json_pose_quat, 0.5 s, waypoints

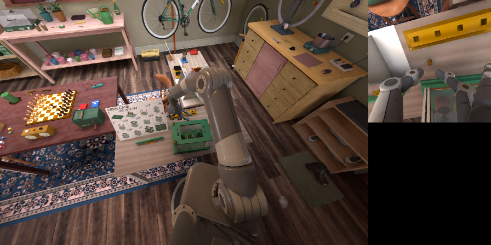R 525 399 94, 0 -2 -100, 25 -97 1, 27, tips 0 -26 176, 30 125 157, 0 24 178, -30 125 157. Base. Head 16 58. Camera 6 176 945, 50 15 -85, 28 -96 0
{"arm": {"position": [0.525, 0.399, 0.094], "rotation": [0.008, 0.992, 0.125, -0.003], "gripper": 0.027, "thumb": [0.000, -0.026, 0.176], "index": [0.030, 0.125, 0.157], "middle": [0.000, 0.024, 0.178], "ring": [-0.030, 0.125, 0.157]}, "base": [0.000, 0.000, 0.000], "head": [0.282, 1.021]}

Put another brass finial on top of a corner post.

{"arm": {"position": [0.527, 0.398, 0.037], "rotation": [0.007, 0.993, 0.121, 0.002], "gripper": 0.028, "middle": [0.000, 0.024, 0.177], "ring": [-0.030, 0.124, 0.158]}, "head": [0.280, 1.021]}
